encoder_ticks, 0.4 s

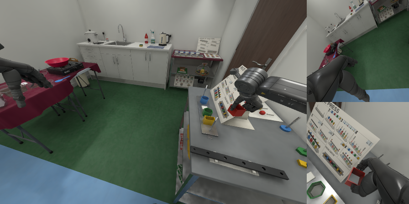R joints 121 69 -112 99 -117 99 -60, 490 -496 168, 19 3 -98, -2 -100 -3, 44, tips 16 19 124, 24 78 125, 6 78 125, -11 43 56, -22 42 51. L joints 97 67 -49 103 78 -100 30, 472 370 324, 0 0 -100, -100 0 0, 96, tips 15 12 123, 21 -106 124, 4 -106 125, -13 -107 122, -28 -104 102. Torso joints 228. Base. Head -6 33. Camera 133 -9 527, 78 -8 -62, -10 -100 1
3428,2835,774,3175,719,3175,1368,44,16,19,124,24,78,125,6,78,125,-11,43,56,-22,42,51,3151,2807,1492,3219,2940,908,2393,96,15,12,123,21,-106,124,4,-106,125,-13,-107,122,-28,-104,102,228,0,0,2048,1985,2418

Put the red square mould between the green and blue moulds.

3318,2616,790,2914,737,3128,1444,29,17,35,121,23,69,124,6,69,123,-10,43,56,-21,41,51,3151,2807,1492,3219,2941,908,2392,96,15,12,123,21,-106,124,4,-106,125,-13,-107,122,-28,-104,102,228,0,0,2048,1985,2418
